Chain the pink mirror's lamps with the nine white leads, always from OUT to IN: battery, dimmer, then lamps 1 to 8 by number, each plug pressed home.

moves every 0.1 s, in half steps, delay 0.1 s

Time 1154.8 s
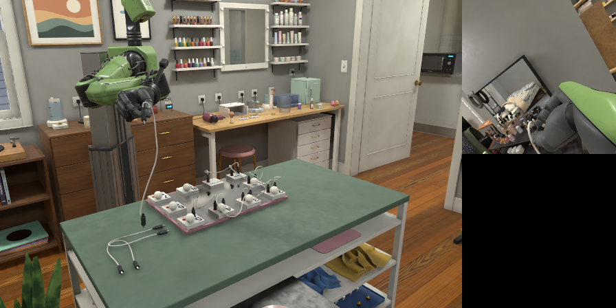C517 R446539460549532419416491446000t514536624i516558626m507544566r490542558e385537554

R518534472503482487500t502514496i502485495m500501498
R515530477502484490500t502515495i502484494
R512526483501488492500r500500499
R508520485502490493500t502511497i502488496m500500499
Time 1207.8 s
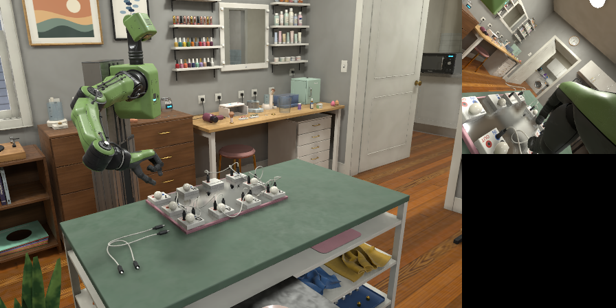C517 R435602527546584527542452577012t515528624i516566625m506543574r490540566e380545553

R487502485475484474500
R487502485475484474500
R487500485475484474500
R490502485475486474500
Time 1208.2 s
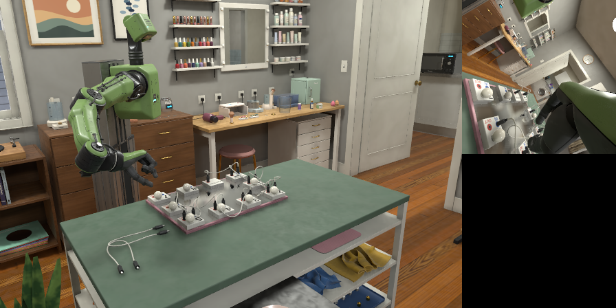C517 R433602524559578519524461589012t515528624i516566625m506543574r490540566e379547553

R489502486474486472500
R490502488474488472500
R487502487473488473500
R488504489473488473500
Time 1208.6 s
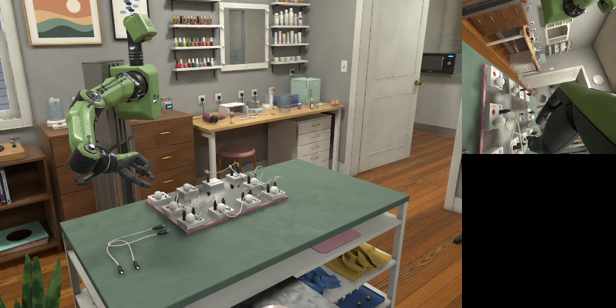C517 R431602520573568512509474596012t515528624i516566625m506543574r490540566e379548553

R487504490473486473500
R485504492475486474500
R484502490475486474500
R485502492477486475500
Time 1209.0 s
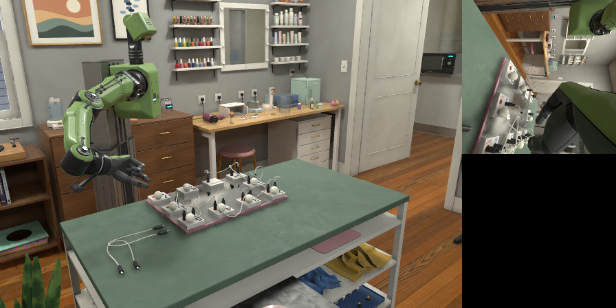C517 R429602518583555507496493600012t515528624i516566625m506543574r490540566e377549553

R492500494484490484500
R499500498495496494500
hold
R501498502
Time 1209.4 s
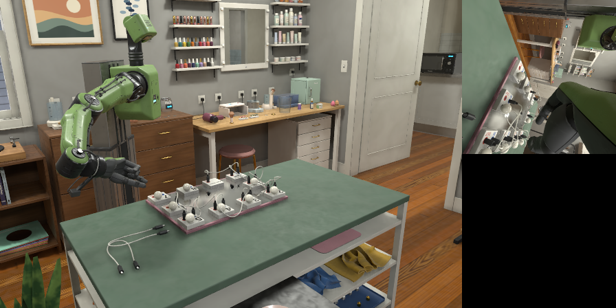C517 R427602517588547507490502599012t515528624i516566625m506543574r490540566e376551554

hold
R498494501e498492501
R500488500e498486501
R500488500e497484503
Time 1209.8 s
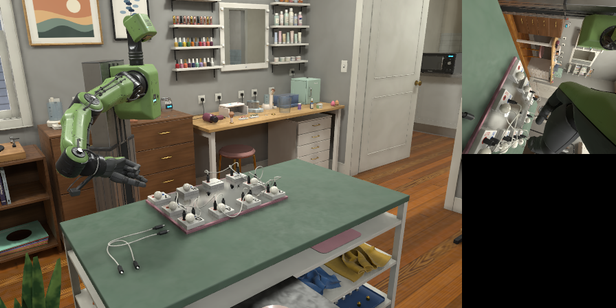C517 R427601517588547507490502600012t515528624i516566625m506543574r490540566e376550554

hold
hold
hold
hold
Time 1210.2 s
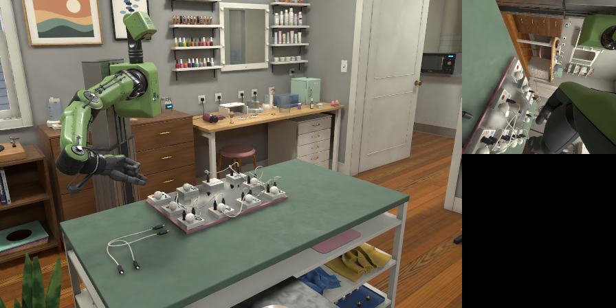C517 R427600517588547507491502600012t515528624i516566625m506543574r490540566e376549554

hold
B500500501
B500500507
B500500516
B500500526
R504500502 B500500534
